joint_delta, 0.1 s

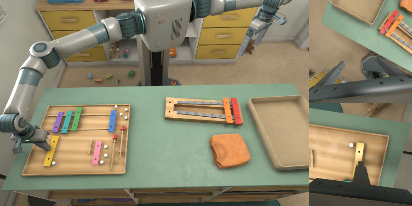R joints 104 83 -112 61 -84 83 1, 453 -818 815, 0 1 -100, -39 -92 -1, 0. L joints 110 65 -81 126 -67 106 -100, 431 331 1027, 1 0 -100, 24 -97 0, 128. Torso joints 589. Base. Camera 960 -454 1658, -53 22 -82, 40 92 -1

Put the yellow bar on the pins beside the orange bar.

R493500498495504492494500 B500500500
